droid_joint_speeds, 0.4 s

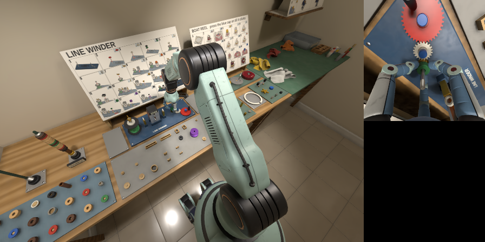R joints 8 41 81 2 49 -122, 559 -85 36, 0 0 -100, -38 93 0, 24, tips 0 -22 146, 15 9 147, -19 10 146. Torso joints 246. Base. Camera 37 171 669, 50 -32 -80, -53 -85 0

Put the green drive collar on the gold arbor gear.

[0.00, 0.00, 0.00, 0.00, 0.00, 0.00, 0.76, 0.000, -0.016, 0.001, 0.015, 0.009, 0.001, -0.012, 0.006, 0.002, 0.000, 0.000, 0.000, 0.000]
